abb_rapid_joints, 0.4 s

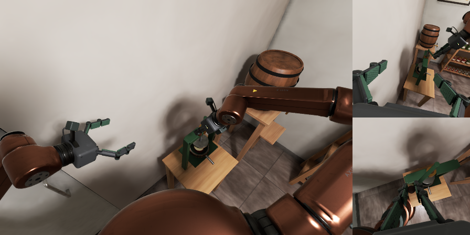R joints -35 130 39 123 -73 45 26, 451 -248 1247, 40 17 -90, 38 -93 0, 21. L joints 41 64 -6 133 -95 66 8, 442 90 1373, 53 -71 -47, -83 -55 -11, 138. Torso joints 566. Camera 63 -20 1862, 62 -17 -77, -27 -96 0
T_ROB_R: MoveAbsJ [-35.2,129.7,38.9,122.5,-72.9,45.4,26.4], vmax, fine, tool0;
T_ROB_R: g_MoveTo 21.3;
T_ROB_L: MoveAbsJ [40.9,64.0,-6.2,133.3,-94.6,65.6,7.8], vmax, fine, tool0;
T_ROB_L: g_MoveTo 138.0;
Set_torso [565.9];

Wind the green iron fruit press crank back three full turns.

T_ROB_R: MoveAbsJ [-29.8,112.8,33.9,117.2,-71.6,61.9,8.8], vmax, fine, tool0;
T_ROB_R: g_MoveTo 15.1;
T_ROB_L: MoveAbsJ [41.1,63.9,-6.4,133.2,-94.6,65.7,7.7], vmax, fine, tool0;
